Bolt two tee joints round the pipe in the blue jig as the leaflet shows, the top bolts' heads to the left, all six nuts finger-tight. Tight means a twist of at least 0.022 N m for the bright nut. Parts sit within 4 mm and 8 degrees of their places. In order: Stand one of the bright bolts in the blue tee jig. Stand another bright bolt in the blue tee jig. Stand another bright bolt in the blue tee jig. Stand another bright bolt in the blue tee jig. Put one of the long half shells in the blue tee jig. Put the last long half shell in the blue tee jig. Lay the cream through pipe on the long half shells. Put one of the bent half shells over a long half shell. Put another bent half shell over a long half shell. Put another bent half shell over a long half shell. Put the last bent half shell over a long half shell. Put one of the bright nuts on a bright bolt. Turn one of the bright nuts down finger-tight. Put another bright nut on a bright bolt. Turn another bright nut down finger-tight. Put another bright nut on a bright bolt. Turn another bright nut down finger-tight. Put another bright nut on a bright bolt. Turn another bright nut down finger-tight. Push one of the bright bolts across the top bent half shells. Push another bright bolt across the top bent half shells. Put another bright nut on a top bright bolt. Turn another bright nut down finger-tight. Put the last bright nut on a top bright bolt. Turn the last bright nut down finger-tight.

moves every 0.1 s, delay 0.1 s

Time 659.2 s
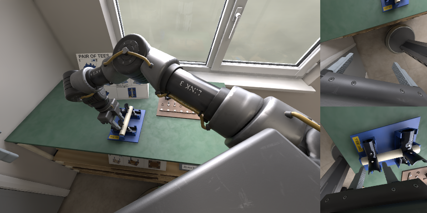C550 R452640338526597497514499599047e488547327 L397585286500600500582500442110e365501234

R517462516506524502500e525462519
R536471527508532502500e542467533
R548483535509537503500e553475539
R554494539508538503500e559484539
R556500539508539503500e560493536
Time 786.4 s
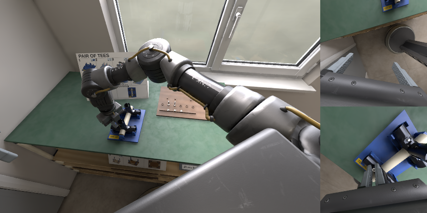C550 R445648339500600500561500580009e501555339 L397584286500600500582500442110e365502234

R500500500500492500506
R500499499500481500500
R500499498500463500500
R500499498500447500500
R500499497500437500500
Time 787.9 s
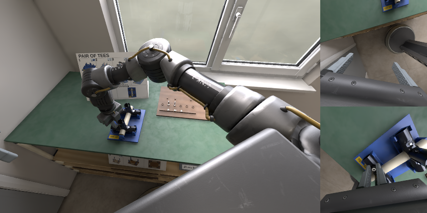C550 R445648339500600499554500584015e501555339 L397584286500600500582500442110e365502234

R499500497500447500500e493482495
R499500497500438500500
R500500497500442500494
R501500498
R501499500500499501500
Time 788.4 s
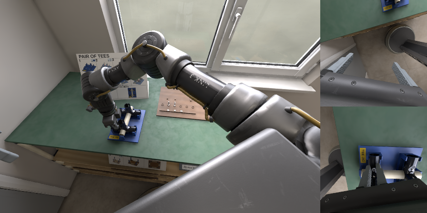C550 R445649338501600500477500597015e498549337 L397585286500600500582500442110e365502235

R501499502500532501500
R500500503500553500500
R500500503500562500500
R501500502500559500505
R501499501500533500500
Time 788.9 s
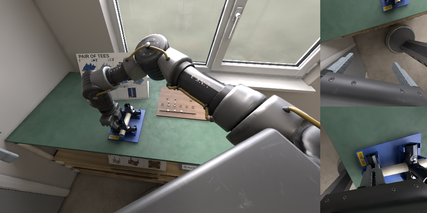C550 R445649339500600500527500596010e500553338 L397585286500600500582500442110e365502234

R501499500500501500500
R500500499500468500500
R499500497500448500500
R499500497500438500500
R500500496500440500494
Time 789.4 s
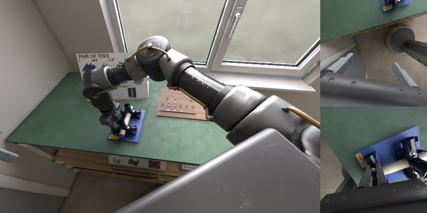C550 R445649339500600500519500598015e500552338 L397585286500600500582500442110e365502234

R501499499500467500500
R501499500500499500500
R500500502500532500500
R500500502500553500500
R501500503500563500500
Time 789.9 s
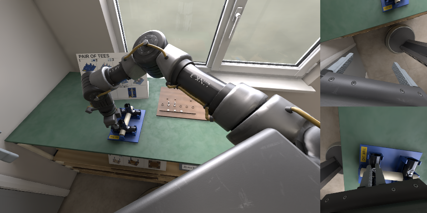C550 R445649338500600500484500599011e499550338 L397585286500600500582500442110e365502234

R501500503500558500504
R501500501
R500500500500501500500
R500500498500468500500
R499500497500448500500
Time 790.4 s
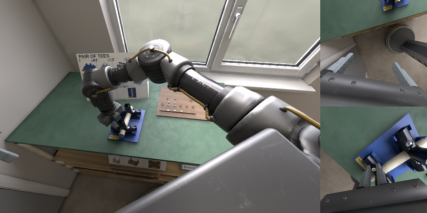C550 R445649339500600500553500585015e501555339 L397585286500600500582500442110e365502234

R499499497500437500500e493480495
R500499497500441500494
R501499499500467500500
R501500500500499500500
R500500501500532500500
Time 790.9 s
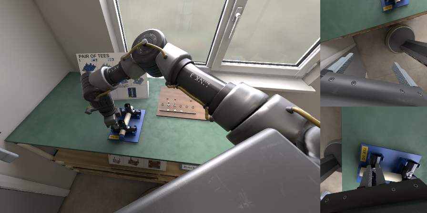C550 R445648338500600500470500595011e498548337 L397585286500600500582500442110e365502234

R500500502500552500500
R501500503500562500500
R501500503500559500504
R501500501500533500500
R500500500500501500500
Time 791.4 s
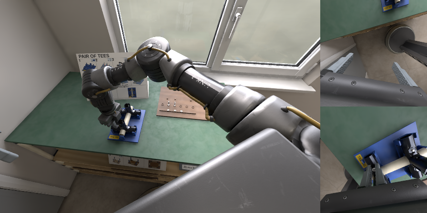C550 R445648339500600500546500589010e501555339 L397585286500600500582500442110e365502234

R500500498500468500500
R499500497500448500500
R499500497500438500500
R500500497500441500495
hold
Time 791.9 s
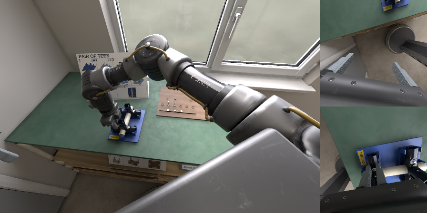C550 R445649338500600500497500600014e499551338 L397585286500600500582500442110e365502234

R501499500500499500500
R501500502500532500497
R500500503500552500500
R501500503500562500500e504513505
R501500503500560500506
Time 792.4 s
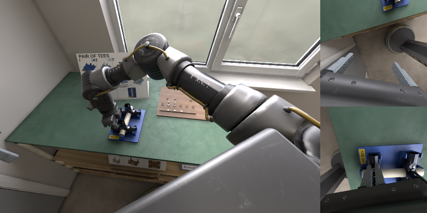C550 R445649338500600500494500600009e500552338 L397585286500600500582500442110e365502234

R501500501500533500500
R501499500500500500500
R500499498500468500500
R499500497501448500500
R499500497501437500500
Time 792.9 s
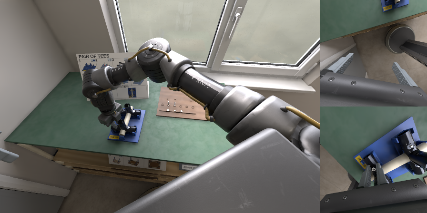C550 R445649339500600499539501592015e501554339 L397585286500600500582500442110e365502234

R500500497500441500494
hold
R501500500500500500500
R500500501500532500500
R500500502500552500500
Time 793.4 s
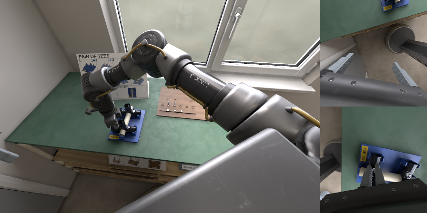C550 R445649338500600500468500595010e499549337 L397585286500600500582500442110e365502234

R501500503500562500500
R501500503500559500505
R501500501500534500500
R500500500500501500500
R500500498500468500500
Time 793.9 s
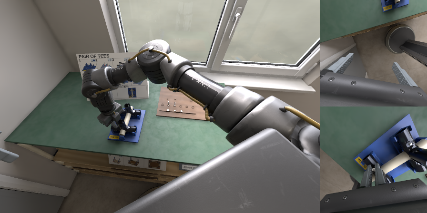C550 R445649339500600500554500584014e501556339 L397585286500600500582500442110e365502234

R499499497500447500500
R499499496500437500500
R500499497500441500494
R501500499500467500500
R501500500500495500500
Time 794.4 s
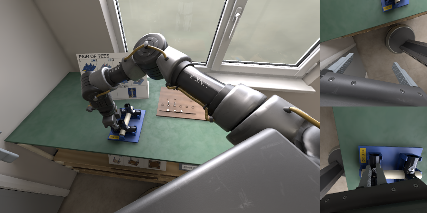C550 R445649338501600500477500597011e499550337 L397585286500600500582500442110e365502234

R500500501499507500500
R500500500500505500500
R500500500
hold
hold
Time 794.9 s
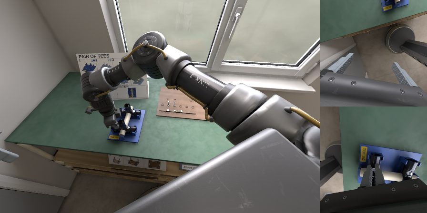C550 R445649338501600500474500597009e499550337 L397585286500600500582500442110e365502234

hold
hold
R500500501500525501500
R500500502500550501500e505510505
R501500503499563501500
R502500503500559500505
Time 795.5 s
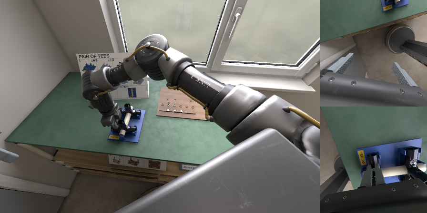C550 R445649339500600500516500599009e500552338 L397585286500600500582500442110e365502234

R501500502500533500500
R500500500500500500500
R500500498500468500500
R500500497500448500500
R500500497500438500500
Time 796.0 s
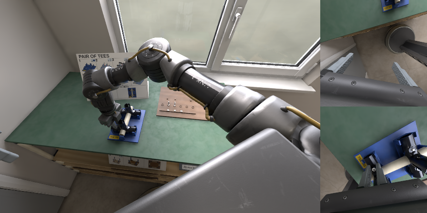C550 R445649339500600500529500596014e501554339 L397585286500600500582500442110e365502234

R500500497500441500495
R500499499500467500500
R500499500500499500500
R500500501500532500500
R501500503500552500500
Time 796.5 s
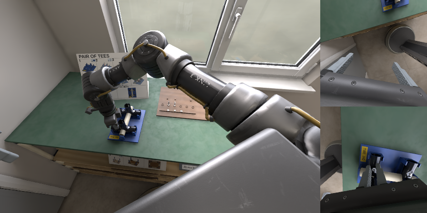C550 R445649338500600500476500597014e499549338 L397585286500600500582500442110e365502234

R501500503500563500500
R501500503500559500510
R501500501500532500504
R500500500500500500500
R499500498500468500500
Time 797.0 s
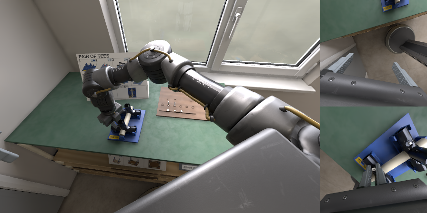C550 R445649339499600500554501584013e501556339 L397585286500600500582500442110e365502234

R499500497500448500500
R500500497500438500500e493480494
R500500497500441500494
R501499498500467500500
R500499500500500500500
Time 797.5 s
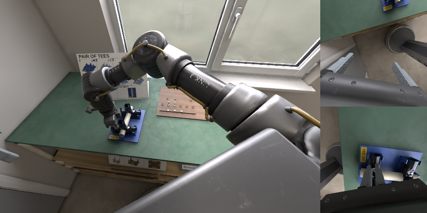C550 R445649338500600500470500595010e499549337 L397585286500600500582500442110e365502234

R500500502500532500500
R500500503500552500500
R501499503500562500500
R501499502500559500505
R501500501500533500500
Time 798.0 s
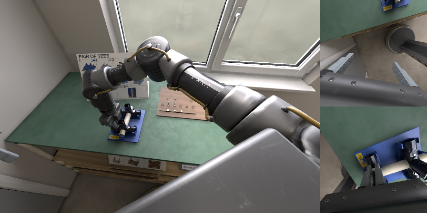C550 R445649339500600500537500593009e500553339 L397585286500600500582500442110e365502234

R500500500500501500500
R500500499501468500500
R499500497501448500500
R500499497500438500500
R501500497500440500495
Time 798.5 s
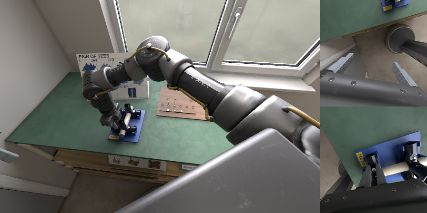C550 R445649339500600500508500600015e500553339 L397585286500600500582500442110e365502234

R501499499500467500500
R500500500500500500500
R500500502500532500497
R500500502500552500500
R501500503500562500500
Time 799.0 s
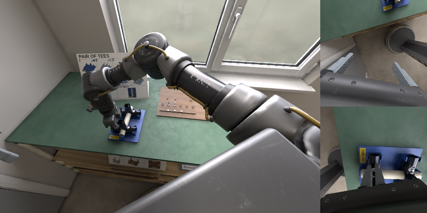C550 R445649338500600500485500599009e499551338 L397585286500600500582500442110e365502234

R501500503500559500506
R501500501500532500500
R500500500500501500500
R499499498500468500500
R499499497500448500500e494483496
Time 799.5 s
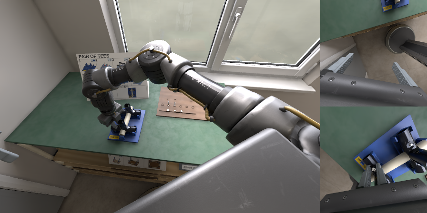C550 R445649339500600500546500589015e501556339 L397585286500600500582500442110e365502234

R500500496500438500500
R500500497500441500494
R501500499500467500500
R500499501500500500500
R500500501500532500500
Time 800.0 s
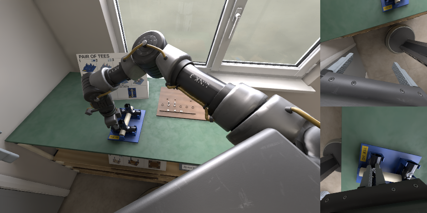C550 R445649338500600500469500595010e499549337 L397585286500600500582500442110e365502235

R500500502500552500500
R501500503500562501500
R501500503500559501505
R501500502500533500500
R500500500500501500500
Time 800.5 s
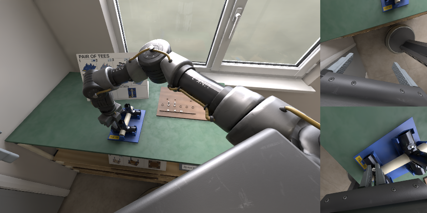C550 R445649339499600500552500585015e501556339 L397585286500600500582500442110e365502234

R500499498500469500500
R499499497500448500500
R500500497500437500500
R500500497500441500494
hold
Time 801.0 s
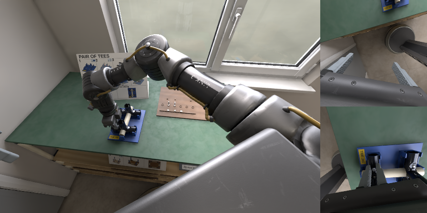C550 R445649339500600500497500600015e500552338 L397585286500600500582500442110e365502234

R500499500500499500500
R500500501500532500500
R500500502500553500500
R501500503500562500500
R501500503500559500505
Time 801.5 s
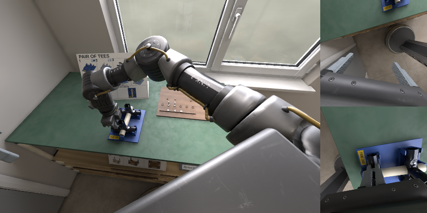C550 R445649339500600500516500599009e500553338 L397585286500600500582500442110e365502234

R501500502500533500500
R501500500500501500500e499495500
R500499498500468500500e496487498
R499499497500447500500
R499499497500437500500
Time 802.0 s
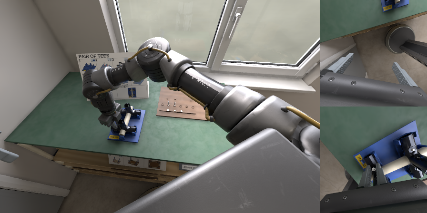C550 R445649339500600500529500596014e501554339 L397585286500600500582500442110e365502234

R500500497500441500495
R501500499500468500500
R501500500500500500500
R500500501500532500497
R500500502500552500500
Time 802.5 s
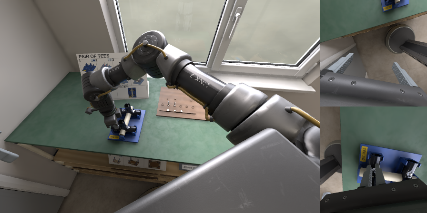C550 R445649338500600500477500597009e499549337 L397585286500600500582500442110e365502234

R501500503500562500500
R501500503500559500506
R501500501500533500500
R500500500500501500500
R500500498500468500500
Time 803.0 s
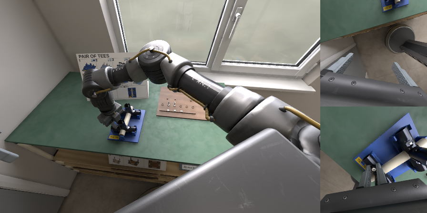C550 R445649339500600500553500585015e501556339 L397585286500600500582500442110e365502234

R499499498500452500500
R499499498500463500500
R499499499500483501500
hold
R501500500500500500500
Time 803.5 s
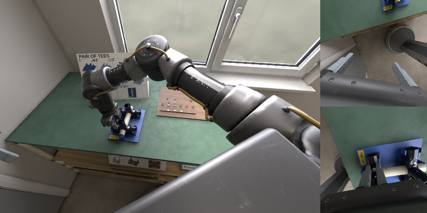C550 R445649339500600500506500600015e500552338 L397585286500600500582500442110e365502234

hold
R500500499500487500500
R500500498500464500500
R500500499500461500494
R500500500500484500500
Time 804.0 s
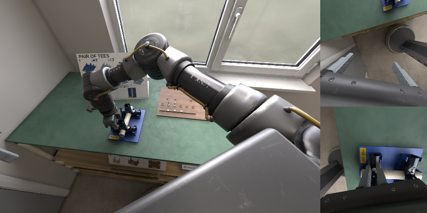C550 R445649338500600500476500597015e499551338 L397585286500600500582500442110e365502234

R500500501500517500500
R500500502500543500500
R501500503500558500500
R501500503500564500500
R501500502500548500505
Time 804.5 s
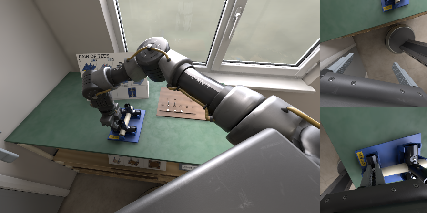C550 R445649339500600500527500596010e500554339 L397585286500600500582500442110e365502234

R501500500500518500500
R500500499500483500500e498492498
R500499498500456500500
R499499497501442500500
R500500497500437500500
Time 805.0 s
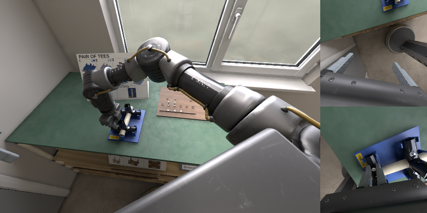C550 R445649339500600500519500598015e500554339 L397585286500600500582500442110e365502234

R500500497500452500494
R501500500500483500500
R500500501500517500500
R500500502500544500500
R500500503500559500500
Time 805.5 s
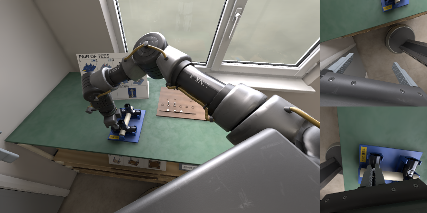C550 R445649338500600500485500599009e499550338 L397585286500600500582500442110e365502234

R501500503500564500500
R501500502500548500505
R501500500500516500500
R500500499500483500500
R499499498500456500500
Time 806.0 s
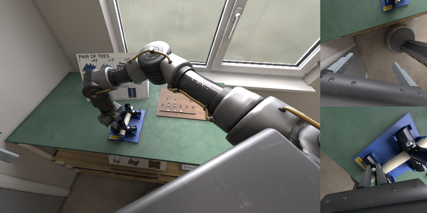C550 R445649339500600500551500586014e501557339 L397585286500600500582500442110e365502234

R499499497500442500500
R500500496500437501500
R501500498500453501495
R501500500500483500500
R500500501500517500500
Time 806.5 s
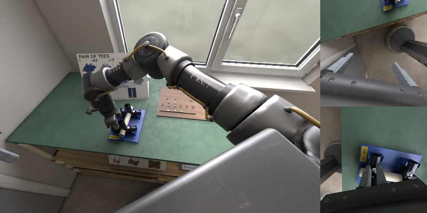C550 R445649338500600500471500596014e499550338 L397585286500600500582500442110e365502235

R500500502500543500497
R501500503500558500500e504511504
R501500503500564500500
R501500502500548500506
R501500501500517500500
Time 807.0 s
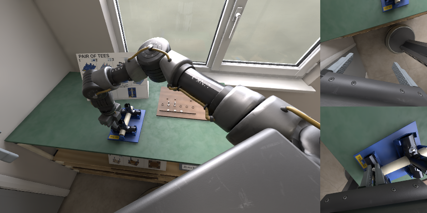C550 R445649339500600500547500588009e501554339 L397585286500600500582500442110e365502234

R500500499500483500500
R500499498500456500500
R499499497500442500500
R500500497500436500500
R500501497500453500494
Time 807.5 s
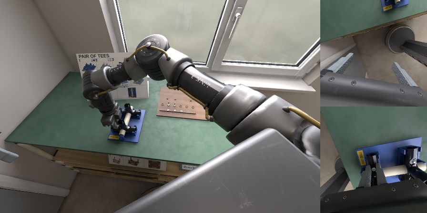C550 R445649339500600500508500600015e500552338 L397585286500600500582500442110e365502234

R500500499500482500500
R500500501500517500500
R500500502500544500500
R500500503500558500500
R501500503500563500500
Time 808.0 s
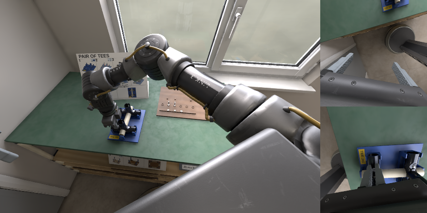C550 R445649339500600500506500600010e500552338 L397585286500600500582500442110e365502234

R501500502500547500505
R501500501500517500500
R500499499500483500500
R500499498500457500500
R500499497500442500500
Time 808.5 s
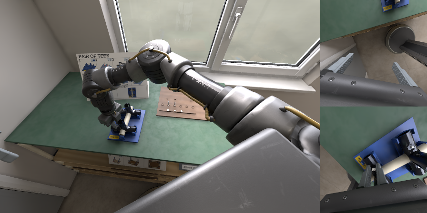C550 R445649339500600500538500592015e501556339 L397585286500600500582500442110e365502234

R500500497500437500500
R500501497500453500494
R500500499500482500500
R500500501500517500500
R500500502500543501500
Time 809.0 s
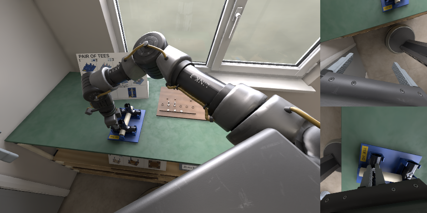C550 R445649338500600500472500596010e499550338 L397585286500600500582500442110e365502234

R501500503500558500500
R501500503500563500500e505513503
R501500502500547500505
R500500500500517500500
R500499499500484500500
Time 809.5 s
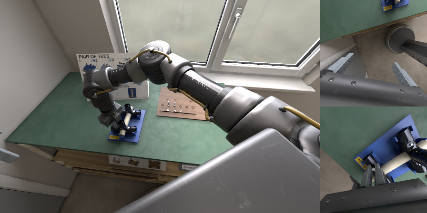C550 R445650339500600500554500584014e501556339 L397585286500600500582500442110e365502234

R500499498500457500500
R500499497500442500500
R500500497500436500500
R500500498500453500495
R500500499500483500500
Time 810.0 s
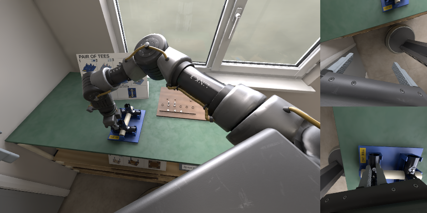C550 R445650338500600500476500597014e499551338 L397585286500600500582500442110e365502235

R500500501500517500500
R500500502500544500500
R501501503500558500500
R501500503500563500497
R501500502500547500505
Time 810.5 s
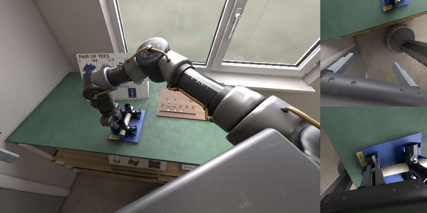C550 R445650339500600500528500596010e500554338 L397585286500600500582500442110e365502234

R501500500500517500500
R500500499500483500500
R499499498500456500500
R499499497500441500500
R500500496500437500500
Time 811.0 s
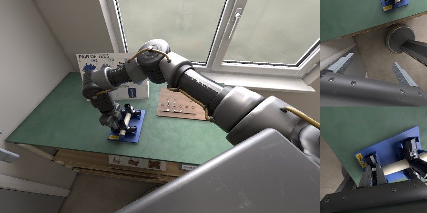C550 R445650339500600500529500596015e500555339 L397585286500600500582500442110e365502234

R501500498500453500494
R501500500500482500500
R500500501500517501500
R500501502500544501500e505509504
R500500503500559500500
